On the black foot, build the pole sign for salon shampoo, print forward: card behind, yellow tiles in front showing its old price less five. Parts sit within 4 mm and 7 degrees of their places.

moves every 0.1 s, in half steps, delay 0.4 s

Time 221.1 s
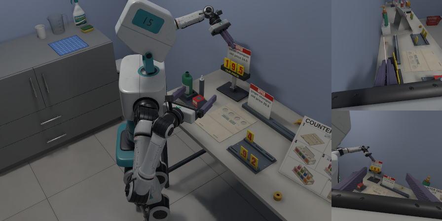C539 R526710539554507584584496446128e463773466 L590755709555557438424502435002e483735731

hold
hold
hold
hold
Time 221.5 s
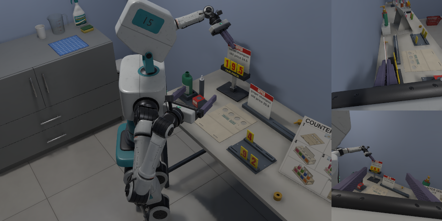C539 R526710539554507584584496446128e463773466 L590755709555557438424502435002e483735731

hold
hold
hold
hold
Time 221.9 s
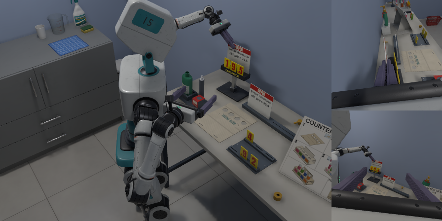C539 R526710539554507584584496446128e463773466 L590755709554557438424502435002e483735731

hold
hold
hold
hold
